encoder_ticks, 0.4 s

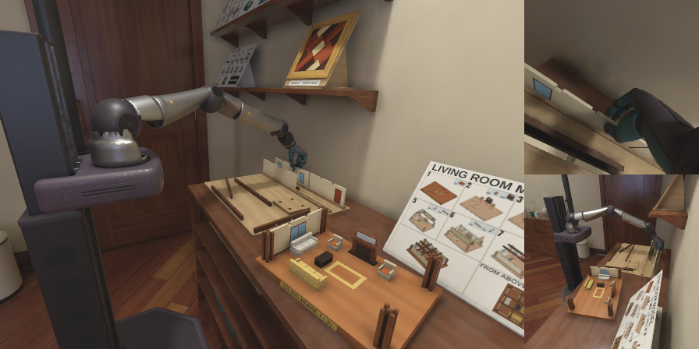R joints -29 82 -37 36 33 32 10, 805 219 85, 0 0 -100, 100 1 0, 2, tips 15 37 124, 24 54 126, 6 54 126, -10 40 65, -21 39 59. Torso joints 695. Base. Camera 71 -766 460, 46 83 -32, 88 -48 2
1723,2980,1631,2463,2423,2412,2165,2,15,37,124,24,54,126,6,54,126,-10,40,65,-21,39,59,695,0,0,2048

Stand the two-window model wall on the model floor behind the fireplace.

1746,2925,1694,2509,2454,2396,2104,0,17,55,118,22,46,122,5,45,122,-10,40,61,-20,40,55,695,0,0,2048
